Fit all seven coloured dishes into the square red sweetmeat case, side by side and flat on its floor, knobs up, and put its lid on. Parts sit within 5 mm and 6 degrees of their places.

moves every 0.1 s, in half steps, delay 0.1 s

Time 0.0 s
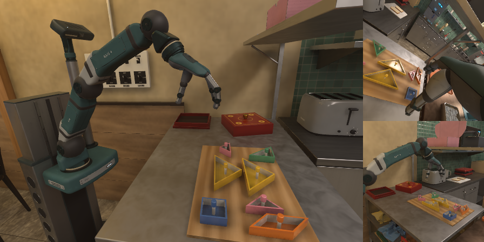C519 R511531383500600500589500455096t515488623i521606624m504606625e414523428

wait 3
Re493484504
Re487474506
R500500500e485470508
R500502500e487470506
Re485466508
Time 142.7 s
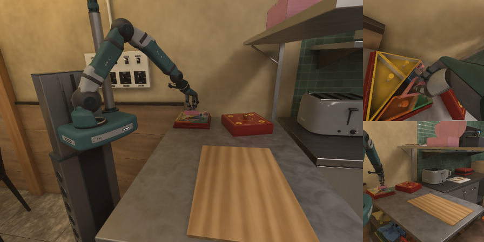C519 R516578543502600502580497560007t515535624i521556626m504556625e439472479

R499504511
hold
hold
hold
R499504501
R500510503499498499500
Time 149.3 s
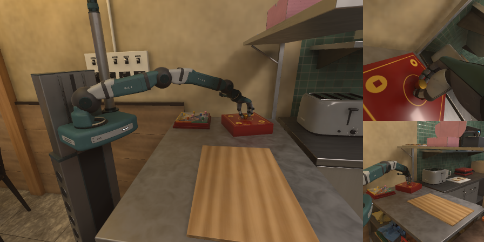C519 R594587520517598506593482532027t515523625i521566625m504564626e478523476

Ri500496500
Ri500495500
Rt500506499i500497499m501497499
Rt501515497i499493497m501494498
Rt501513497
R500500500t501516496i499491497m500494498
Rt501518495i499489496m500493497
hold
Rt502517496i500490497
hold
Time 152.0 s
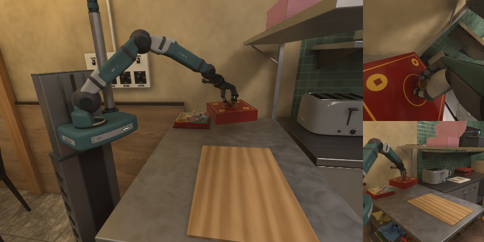C519 R568565515517598507592481534021t516525624i522561625m504562625e458483470

R490498498499500501500
hold
hold
R499496499500500500500
hold
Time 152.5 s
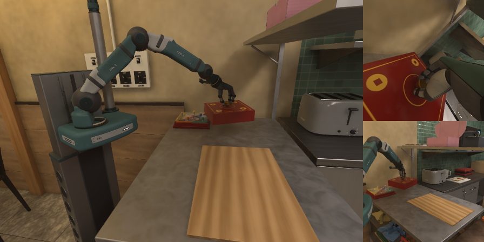C519 R565565515517598506592482534021t516525624i522561625m504562625e456481470

B495500496
B487500490
B477500483
B467501477
R497496500 B459501471
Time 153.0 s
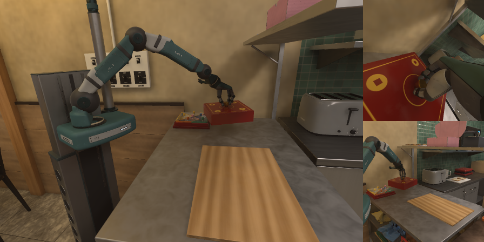C519 R561565513517598506593482531021t516525624i522561625m504562625e449481472

B451501466
B445502461
R499496499 B439502456
B435503454
Rt501524492m501490496 B433503451
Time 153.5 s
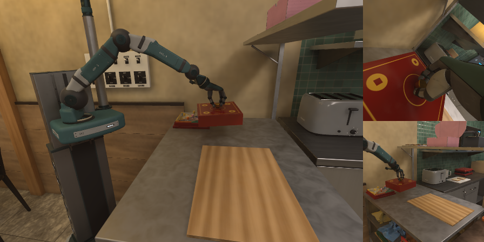C519 R546565506517598503597482517021t516525624i522561625m504562625e428481483

B431503451
B431503452
B432503451
B435503453
B440503457
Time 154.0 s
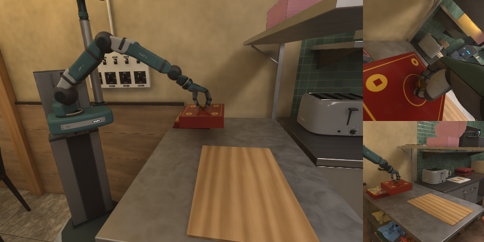C519 R527565501518598500598482501022t516525624i522561625m504562625e409481497

B444502460
B451502466
B458502470
B467501477
R500498497 B476501484
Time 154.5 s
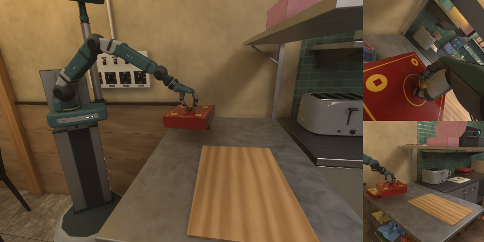C519 R509565499518598497597482485022t516525624i522561625m504562625e391481514

R500498503 B485501490
hold
hold
hold
hold
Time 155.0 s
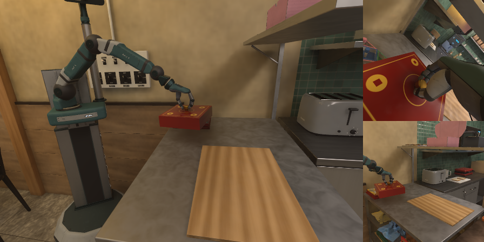C519 R506565501518598497597482483022t516525624i522561625m504562625e389481517

hold
R501496507 B500500500
R503498516500498500500
R506498530501496501500
R509496543501494501500
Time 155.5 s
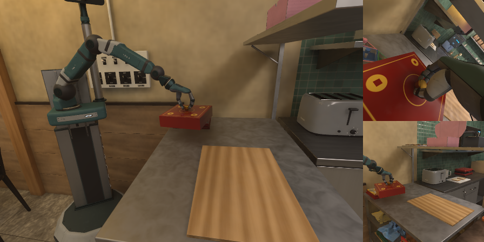C519 R507565503517598498597482484022t516525624i522561625m504562625e390481518

R515496559501492501500
R518498570503490503500
R520496585503488503500
R521496592503486503500
R522496593503486503500
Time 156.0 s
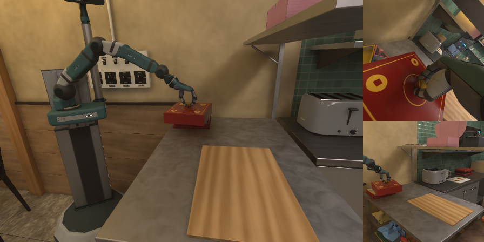C519 R511565519515599500598485492022t516525624i522561625m504562625e393483523

R524498592501486504500
R522496588501488501500
R517498579501490501500
R512498564501492501500
R512498549501494501500
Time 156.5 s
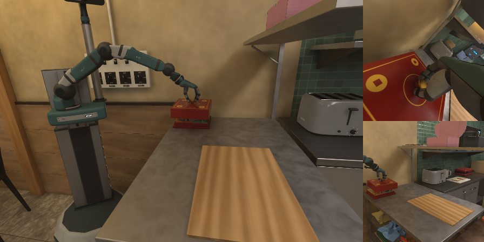C519 R517565544512599503599488504022t516525624i522561625m504562625e399491532

R507498534501496501500
R503496521500496500500
R501496510
hold
Ri498487496m500489495
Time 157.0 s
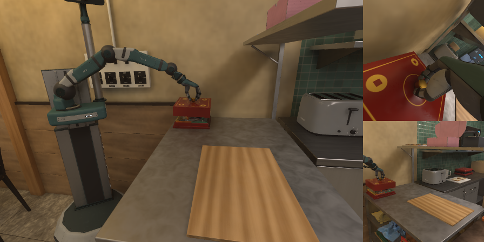C519 R519565550511599504599489507022t515526624i522561625m504562625e400493534

hold
hold
hold
hold
R497496500
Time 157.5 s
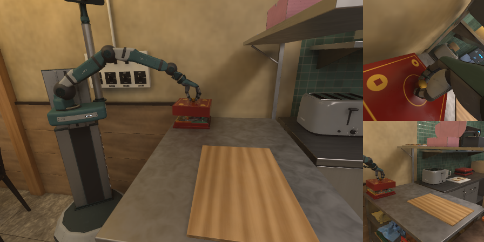C519 R519565550511599504599489507022t515526624i521562625m504562625e400493534

hold
hold
hold
R496498501500500497500
R490500501500500494500
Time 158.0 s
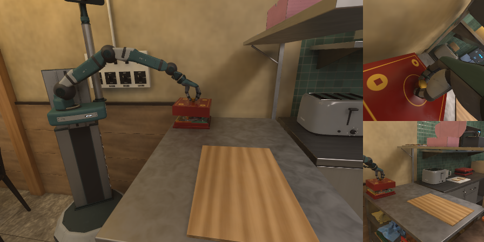C519 R519565550511599504599489507022t515526624i521562625m504562625e400493534

R486506502501498489500
R484514503499498487500
R486522502499498490500
R489526502502500493500
R493526501502500496500
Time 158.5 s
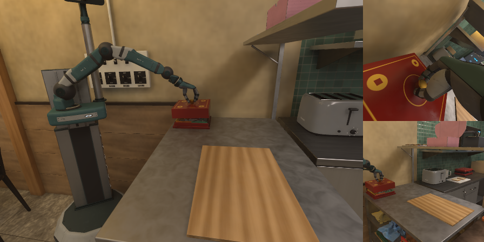C519 R516570551520598504598480508022t515526624i521562625m504562625e397489534

R497524500
R500518500
R503512500
R504506502
R506504503t500524492i500487495
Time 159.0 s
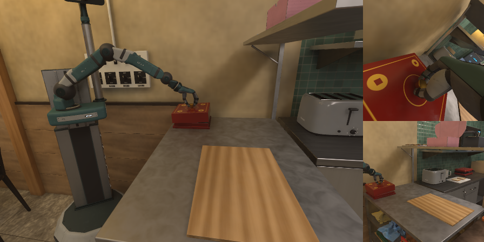C519 R516575551521598504597479508022t515526624i521562625m504562625e398491534

R506504503
R504504502500500503500
R504506502
R503512500500500503500
R501514501498500504500
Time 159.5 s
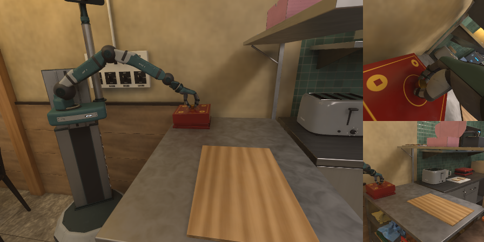C519 R517577552519598504598480508021t515526624i522561625m504562625e400493535

R501514501498500504500
R500514500498500504500
R501510499498500504500
R500506500
R499504501
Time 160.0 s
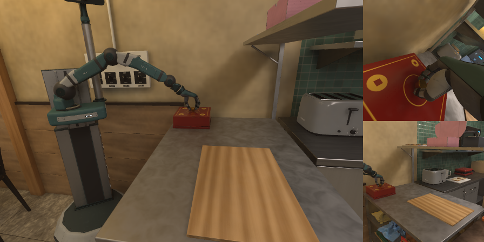C519 R518582552515599504598485509021t515526624i522561625m504562625e402497535

hold
hold
R500500500499500501500t500513497i499494498m500494498
Rt500499500i500499500m500499500
Rt500498500i500502500m500502500
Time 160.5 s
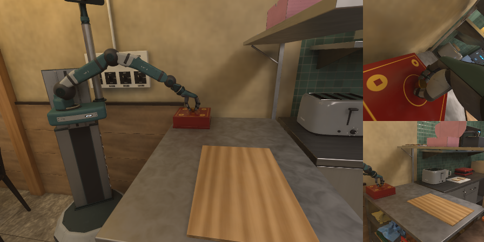C519 R518582552514599503599486509022t515525624i522562625m503562625e403497535

R497500500500500500500t500496500i500504500m500504500
R497500500t500492500i500512500m500512500
Rt500488500i499518500m501518499
Rt500493500i499513500m501512500
R500500500t500498500i499506500
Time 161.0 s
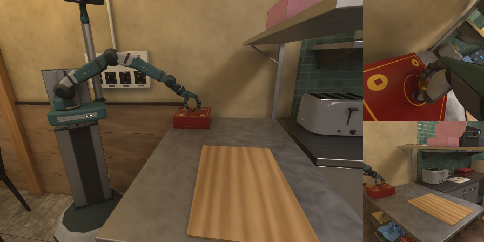C519 R518582552514599503599486509048t515514624i522577625m504578625e403497535

R500500500
Ri500499500m500499500
hold
R500498500
R500488500
R500476500
R496460498
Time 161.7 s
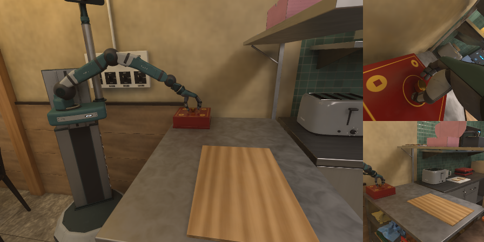C519 R518581552514599503599485509050t515514624i521579625m504579625e402497535

R490444498
R482428498
R468420497
R459422494
R456430494
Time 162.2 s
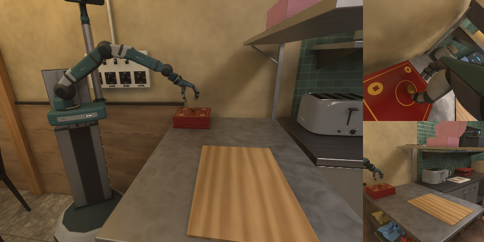C519 R512562551515599503598485509050t515514624i521579625m504579625e393484534

R462444494
R473462497
R485480498
R494492500
hold
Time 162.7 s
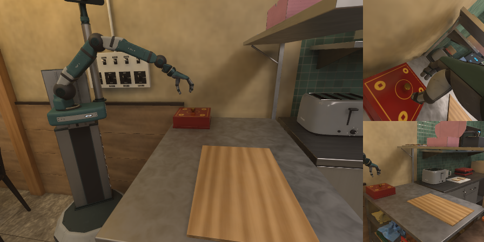C519 R505553550515599503599485509050t515514624i521579625m504579625e386477533

hold
hold
hold
hold
hold
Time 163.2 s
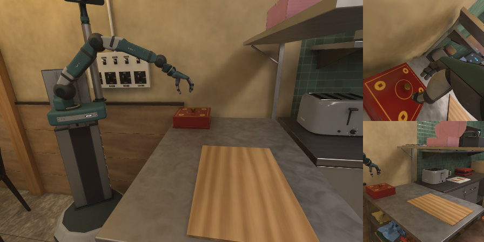C519 R505552550514599503599486509050t515514624i521579625m504579625e386477533

hold
hold
hold
hold
hold
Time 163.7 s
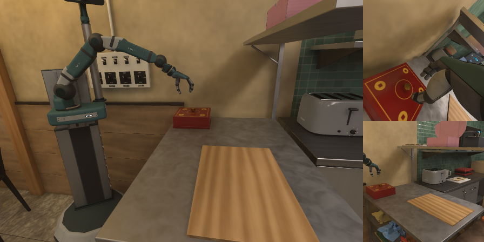C519 R505552550514599503599486509050t515514624i521579625m504579625e386477533

done
